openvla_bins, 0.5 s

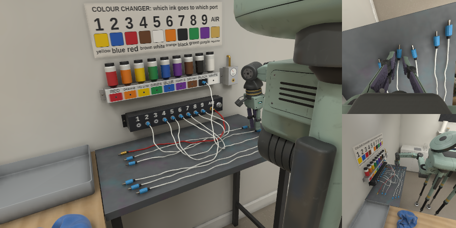R 384 50 909, 21 91 35, 18 31 -93, 18. Base. Camera 416, -8 -94 -33

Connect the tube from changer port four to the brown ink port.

129 139 132 128 134 130 38 128 128 128
